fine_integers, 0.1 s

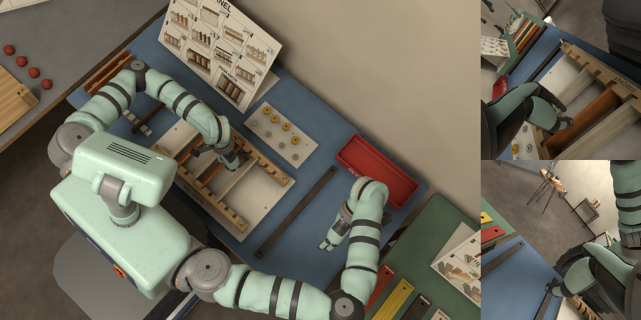R 363 -402 1047, 0 1 -100, -100 0 0, 35, tips 13 15 104, 18 63 105, 3 63 106. L 357 -19 911, 0 28 -96, -6 96 28, 5, tips 12 -26 105, 13 -52 106, 5 -36 62. Base. Camera 5 -306 2305, 27 18 -95, 67 -74 5
36260,-40215,104737,-22206,22152,71,3500,1271,1548,10445,1754,6274,10483,315,6344,10575,35725,-1870,91138,-954,31022,4439,548,1236,-2608,10485,1311,-5209,10572,516,-3622,6242,0,0,0

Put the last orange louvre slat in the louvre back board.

36243,-40127,104763,-22225,22163,37,3548,1238,1508,10449,1753,6278,10480,313,6351,10572,35778,-384,92848,-962,31392,969,551,1236,-2554,10529,1244,-5279,10569,514,-3626,6256,-1,2,-2
